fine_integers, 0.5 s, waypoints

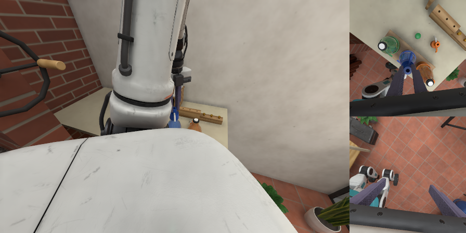R 264 -352 298, 0 0 -100, 0 -100 0, 128. L 166 516 234, 0 1 -100, 95 30 0, 21. Base. Head 79 38. Camera 86 84 532, 15 77 -62, 98 -19 0
26391,-35228,29794,-31406,-11,0,12800,16609,51552,23400,-18561,-25331,-92,2146,0,0,0,13801,6690

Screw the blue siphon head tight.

26414,-35190,29807,-31412,-13,-4,12800,16622,51566,23399,-20835,-23494,-88,3645,27,0,-1,13798,6691
